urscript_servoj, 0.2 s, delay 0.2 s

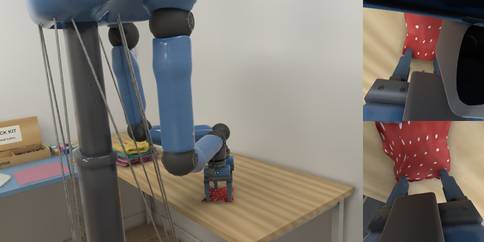R joints -40 -8 99 0 -90 -15, 312 -19 818, 1 0 -100, 83 -57 0, 69. L joints -27 -2 92 0 -90 -101, 385 62 818, 0 0 -100, -80 60 0, 48. Torso joints 777. Base. Camera -304 -1041 1368, 42 88 -20, 89 -44 -7
servoj([-0.7066, -0.1441, 1.7210, -0.0034, -1.5715, -0.2636]) # right
rq_move(67) # right
servoj([-0.4644, -0.0365, 1.6127, 0.0044, -1.5768, -1.7544]) # left
rq_move(125) # left
set_torso([0.777])
set_base([0.000, 0.000, 0.0000])

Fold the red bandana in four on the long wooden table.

servoj([-0.7062, -0.1335, 1.6760, -0.0025, -1.5385, -0.2639]) # right
servoj([-0.4616, -0.0294, 1.5738, 0.0054, -1.5463, -1.7573]) # left
set_base([0.000, 0.000, 0.0003])
